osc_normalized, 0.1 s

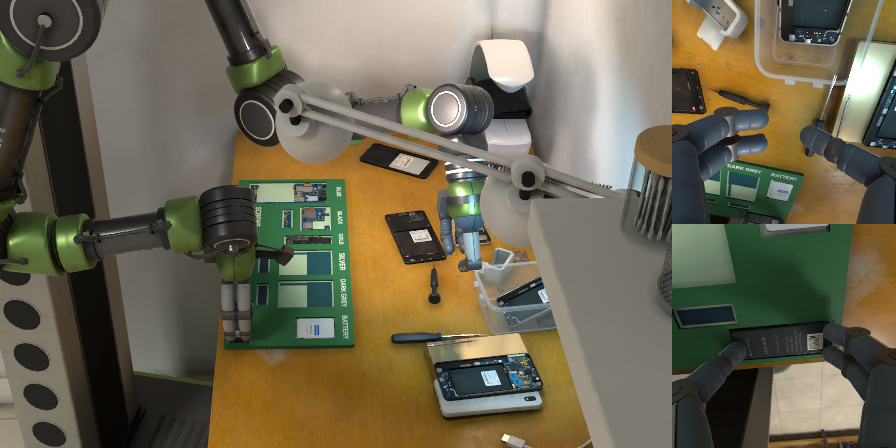R 243 -113 24, 1 -2 -100, 24 -97 3, 70, tips 0 -44 145, 12 43 147, -12 43 147. L 564 -17 103, -1 4 -100, 36 -93 -5, 25, tips 0 22 129, 12 -21 131, -12 -20 130. Base. Camera 624 -1255 1054, -16 80 -58, 98 20 0

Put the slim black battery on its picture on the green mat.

[0.000, 0.000, 0.000, 0.000, 0.000, 0.000, -0.14, 0.000, -0.019, 0.000, 0.000, 0.019, 0.000, 0.000, 0.019, 0.000, 0.000, 0.000, 0.000, 0.000, 0.000, 0.000, 0.59, 0.000, 0.000, 0.000, 0.000, 0.000, 0.000, 0.000, 0.000, 0.000, 0.000, 0.000, 0.000]
